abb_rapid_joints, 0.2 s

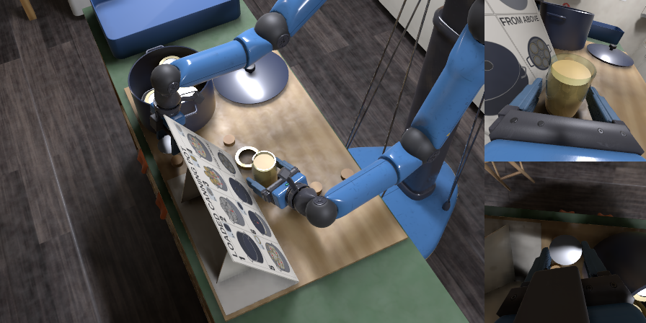R joints -5 53 49 1 -91 -5, 745 -152 84, 17 3 -99, 18 -98 0, 62. L joints 6 15 81 71 -88 97, 562 52 50, 17 -93 -32, -98 -18 0, 86. Torso joints 686. Base. Camera 941 781 1288, -23 -53 -82, -87 48 -6
T_ROB_R: MoveAbsJ [-5.2,52.6,48.7,0.8,-91.4,-5.2], vmax, fine, tool0;
T_ROB_R: g_MoveTo 61.5;
T_ROB_L: MoveAbsJ [5.7,14.6,81.1,70.8,-87.7,96.9], vmax, fine, tool0;
T_ROB_L: g_MoveTo 85.6;
Set_torso [685.8];
Set_base [0.0,0.0,0.0];

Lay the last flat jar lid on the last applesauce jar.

T_ROB_R: MoveAbsJ [-5.2,52.4,48.9,0.9,-91.5,-5.2], vmax, fine, tool0;
T_ROB_R: g_MoveTo 58.2;
Set_base [0.0,-0.2,0.0];
